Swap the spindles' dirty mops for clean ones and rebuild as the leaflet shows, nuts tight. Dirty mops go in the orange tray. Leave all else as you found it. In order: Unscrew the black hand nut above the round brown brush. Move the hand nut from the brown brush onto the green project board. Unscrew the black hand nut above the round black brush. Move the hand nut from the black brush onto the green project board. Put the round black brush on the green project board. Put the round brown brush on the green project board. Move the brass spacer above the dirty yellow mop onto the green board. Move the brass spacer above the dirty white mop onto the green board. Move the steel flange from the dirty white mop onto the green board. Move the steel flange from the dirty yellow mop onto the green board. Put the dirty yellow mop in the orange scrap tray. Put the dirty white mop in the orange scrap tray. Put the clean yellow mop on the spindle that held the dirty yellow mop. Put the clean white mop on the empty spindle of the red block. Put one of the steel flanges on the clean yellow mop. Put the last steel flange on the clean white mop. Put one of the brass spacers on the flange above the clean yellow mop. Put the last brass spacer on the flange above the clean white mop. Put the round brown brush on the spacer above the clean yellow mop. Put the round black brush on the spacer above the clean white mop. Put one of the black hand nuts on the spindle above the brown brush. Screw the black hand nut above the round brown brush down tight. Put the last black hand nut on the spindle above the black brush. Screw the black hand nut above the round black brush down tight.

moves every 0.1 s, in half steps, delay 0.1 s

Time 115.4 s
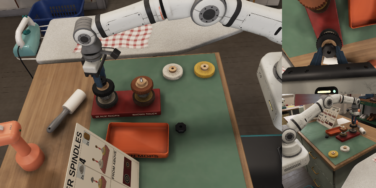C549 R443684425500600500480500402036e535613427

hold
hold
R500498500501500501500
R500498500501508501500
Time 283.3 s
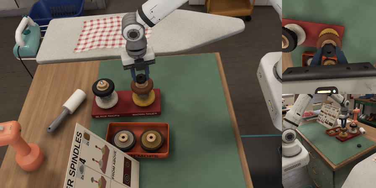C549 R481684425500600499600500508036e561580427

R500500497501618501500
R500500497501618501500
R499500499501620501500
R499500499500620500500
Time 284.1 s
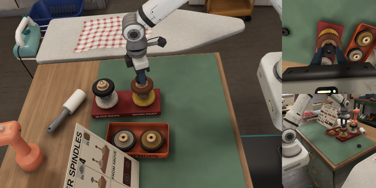C549 R481684424500600500526499403036e561580427

hold
R499500499500500500511
hold
hold
hold
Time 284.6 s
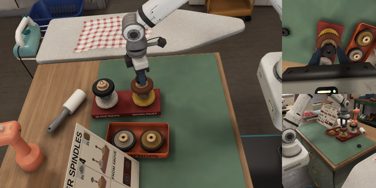C549 R481684424500600500525499403047e561580427

R501498501500474500500
R501498501500428500500
R500500500500394500500
R500500500500384500500
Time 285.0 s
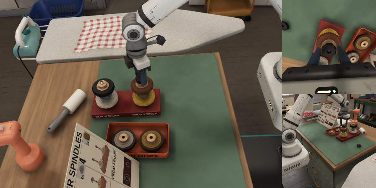C549 R481684424500600500547499412047e561580427

R500500500500382500500
R500498500500382500500
R500498500500382500500
R500500500500382500500
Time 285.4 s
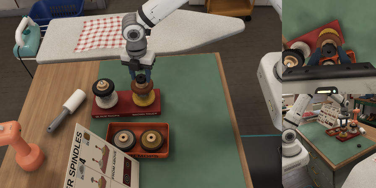C549 R481684424500600500597500476047e561580427

R500500500501380499500
R501500501501380499500
R500500500500382500500
R501500499500382500500
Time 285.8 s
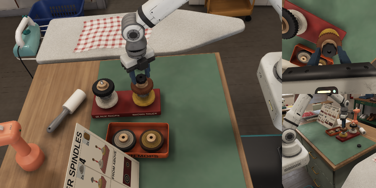C549 R480684424500600500581500559047e561580427

R500500500500382500500
R500500500500382500500
R501500501500382500500
R501498501501382499500
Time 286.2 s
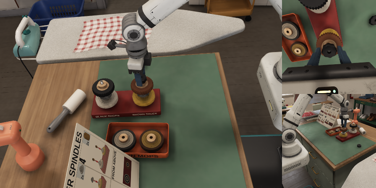C549 R480684424500600500509500600047e561580427

R500498500501382499500
R499500499500380500500
R500500500500380500500
R501498501500382500500
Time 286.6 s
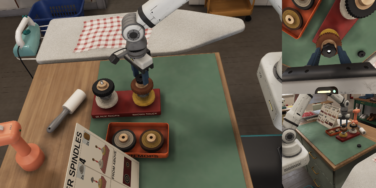C549 R480684424500600500431500572047e561580427

R501498499500382500500
R500500500500382500500
R500500500500408500500
R500500500500452500500
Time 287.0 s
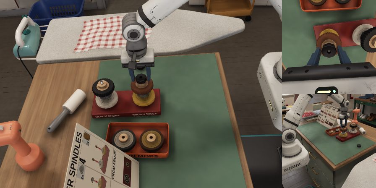C549 R481684424500600500400500495047e561580427

hold
hold
hold
R501500501500500500460
R501500501500500500460
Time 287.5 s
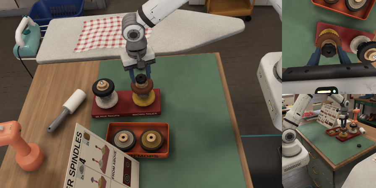C549 R481684424500600499403500474047e561580427

R500498500500500500460
R500498500500502500460
R500500500500500500463
hold
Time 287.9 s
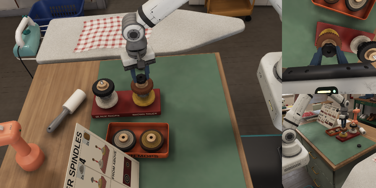C549 R481684424500600499403500474036e561580427

R500500500500526500500
R500500500500574500500
R500500500500608500500
R500500500500620500500
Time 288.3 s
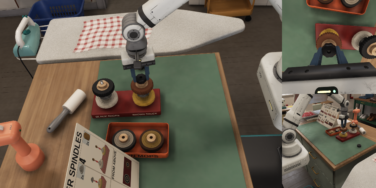C549 R481684424500600500400500497036e561580427

R500500500500620500500
R500500500500622500500
R500500500500622500500
R500500500500622500500
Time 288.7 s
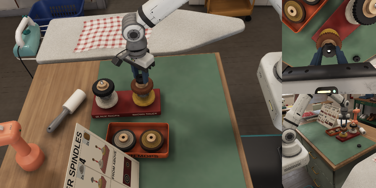C549 R481684424500600500433500574036e561580427

R500500500500620500500
R500500500501620501500
R500500500501622501500
R500500500501622501500
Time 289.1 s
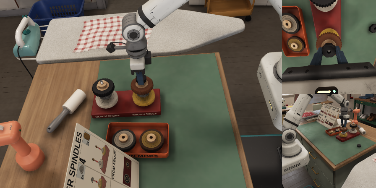C549 R481684424500600500514500599036e561580427

R500500500501622501500
R500500500501622501500
R500500500501622501500
R500500500501622501500
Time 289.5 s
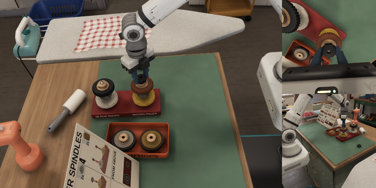C549 R481684424501600500585500552036e561580427

R500500500501620501500
R500500500501620501500
R500500500501612501500
R500500500501596501500
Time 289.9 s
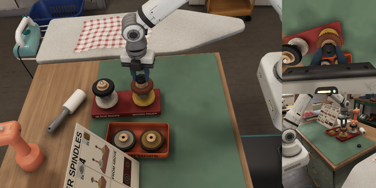C549 R481684424501600499595499468036e561580427

R500500500501578501500
R500500500501564501500
R500498500501544501500
R500498500501524501500
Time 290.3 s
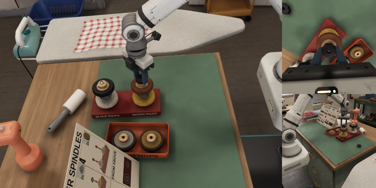C549 R481684424500600500563499422036e561580427

hold
hold
R500498500500508500518
hold
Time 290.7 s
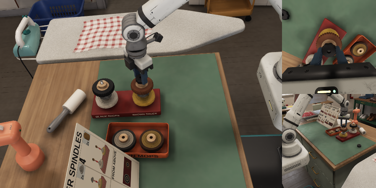C549 R481684424500600500557500418036e561580427

hold
hold
R501496501
R501476501
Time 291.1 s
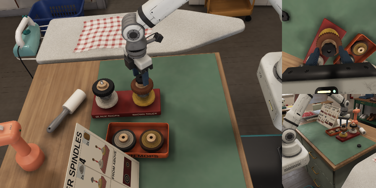C549 R480684424500600500555500416054e561580427

R500456503500498500500
R499460517500478500500
R498484537500452500500
R495512558500424500500
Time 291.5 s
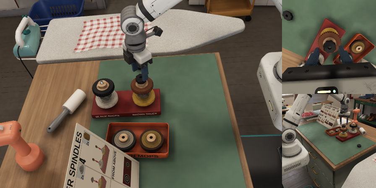C549 R481678426500600500560500420054e563578428

R493532573500404500500
R494542580501396499500
R494544580501394499500
R494542580500392500500
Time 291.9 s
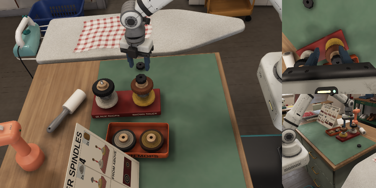C549 R479683440500600500596500471054e561580434

R496542579500392500500
R494542580500394500500
R494542580501394499500
R494542580500394500500
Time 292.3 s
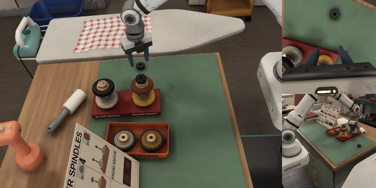C549 R478692456500600499589500546054e556585442

R494542578500392500500
R495544575501394501500
R495548566501400501500
R498548545500436500500
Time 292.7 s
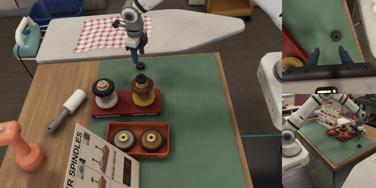C549 R477701473500600499532500595054e552592451

R499542523
R498526507503496500500
hold
R501500499
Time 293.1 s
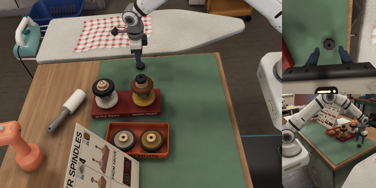C549 R477710479500600500504500600054e549598455

hold
R500502500
R500524500
R503548500
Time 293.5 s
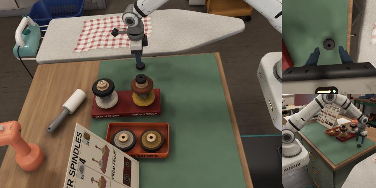C549 R477710479500600500504500600054e549598455

R503554500
R501544501
R500524500
hold
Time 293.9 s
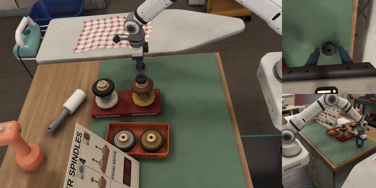C549 R477719479500600500504500600054e546603456

R500500500
hold
R501498499500500500460
R500498500500500500460
R500498500500500500460
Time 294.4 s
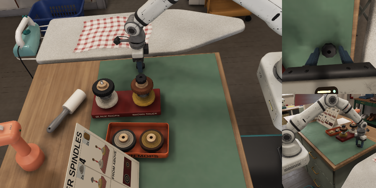C549 R477721479500600500504500600054e545603456

R501500501500500500460
R500500500500500500460
R500500500500500500490
R500496500500500500490
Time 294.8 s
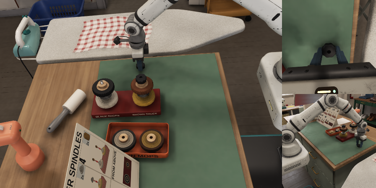C549 R477721479500600500504500600036e545603456

R500472500499500501490
R500442497499498501500
R496420490500486500500
R488416478501470499500
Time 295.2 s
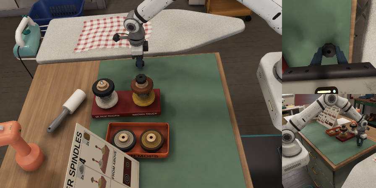C549 R477715479500600500504500600036e547600456

R475426460501438499500
R466442447499410499500
R464450439499396499500
R462454437500394500500
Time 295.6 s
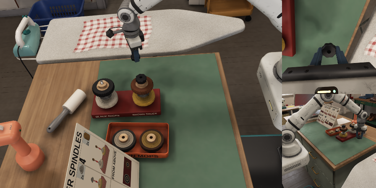C549 R473701473500600500472500596036e550594450

R461452436500394500500
R460452434500394500500
R460454434500392500500
R461454436500392500500
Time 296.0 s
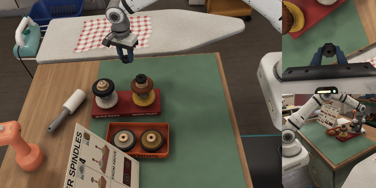C549 R464690458500600500409500541036e548595443

R461454436500394500500
R460456434500394500500
R457466431500394500500
R457476431500394500500
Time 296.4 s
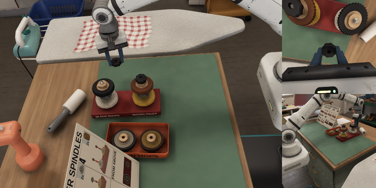C549 R455680445500600500406500465036e545598437

R457488428500394500500
R457498431500398500500
R468508446500420500500
R479512465500448500500
